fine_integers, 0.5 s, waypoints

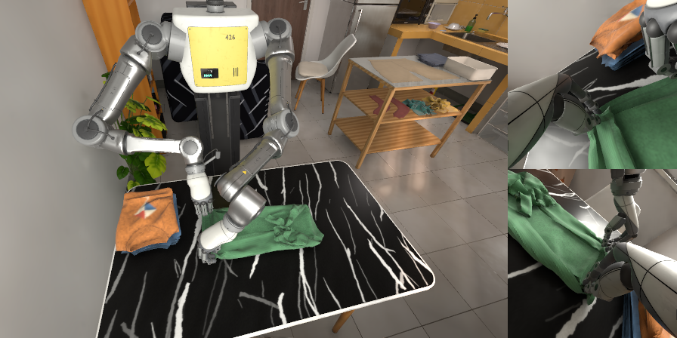R 537 -123 764, 0 0 -100, 100 7 0, 0, tips 18 47 134, 26 57 136, 5 55 135, -12 52 131. L 702 -120 756, 0 0 -100, -20 98 0, 0, tips 18 -46 133, 26 -60 137, 6 -56 134, -11 -58 132. Base. Camera 1094 -113 1461, -71 20 -67, 23 97 4
53690,-12329,76416,-21471,-22931,-7,0,1792,4684,13416,2565,5668,13643,506,5454,13464,-1166,5162,13082,70219,-11979,75622,3096,-31260,39,0,1785,-4575,13304,2595,-5981,13678,570,-5630,13357,-1117,-5793,13189,0,0,0

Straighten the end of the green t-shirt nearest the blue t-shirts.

53687,-12331,76417,-21476,-22928,-6,0,2374,8992,10747,1802,2873,12160,553,4232,12726,-1166,5220,13085,70217,-11973,75619,3097,-31261,32,2647,1506,-3112,13388,2479,-7453,13487,662,-7382,13519,-1118,-7124,13161,4,3,-3
